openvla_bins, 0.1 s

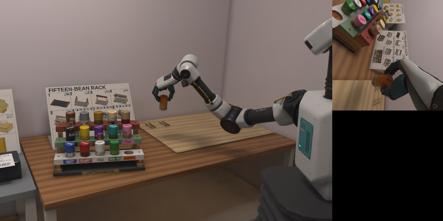R -11 -57 1512, -4 71 70, -100 -4 -2, 31, tips 15 23 124, 24 69 125, 5 69 125, -10 43 56, -22 42 51. Base. Camera 612, 4 -96 -28

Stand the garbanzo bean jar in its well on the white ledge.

120 132 113 130 112 123 44 128 128 128 128 128 128 128 128 128 128 128 128 128 128 128 128 128 128
